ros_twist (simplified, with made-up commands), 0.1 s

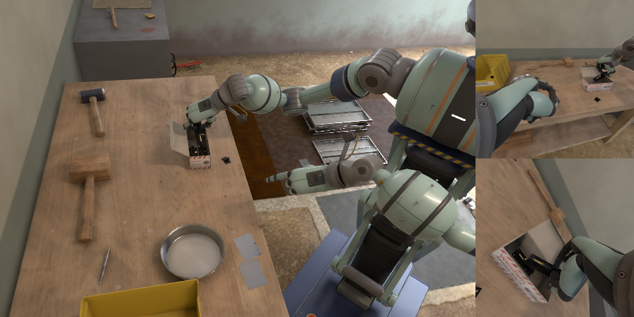R 355 -647 91, -22 -36 -91, 83 -55 2, 1, tips 18 35 106, 20 56 108, 6 45 63, -10 43 56. L 395 -265 143, -33 -47 -82, -82 58 0, 0, tips 33 -78 94, 28 -110 122, 5 -40 64, -10 -38 59. Camera 1029 9 834, -60 -43 -68, -63 77 6

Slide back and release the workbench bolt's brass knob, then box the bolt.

right_twist: {linear: {x: -0.004, y: -0.007, z: -0.074}, angular: {x: -0.12, y: 0.08, z: 0.09}}
right_gripper: {position: 0.000}
right_thumb: {thumb_x: 0.000, thumb_y: 0.000, thumb_z: 0.000}
right_index: {index_x: 0.000, index_y: 0.000, index_z: 0.000}
right_middle: {middle_x: 0.000, middle_y: 0.000, middle_z: 0.000}
right_ring: {ring_x: 0.000, ring_y: 0.000, ring_z: 0.000}
left_twist: {linear: {x: 0.000, y: 0.000, z: 0.000}, angular: {x: 0.00, y: 0.00, z: 0.00}}
left_gripper: {position: 0.000}
left_thumb: {thumb_x: 0.000, thumb_y: 0.000, thumb_z: 0.000}
left_index: {index_x: 0.000, index_y: 0.000, index_z: 0.000}
left_middle: {middle_x: 0.000, middle_y: 0.000, middle_z: 0.000}
left_ring: {ring_x: 0.000, ring_y: 0.000, ring_z: 0.000}
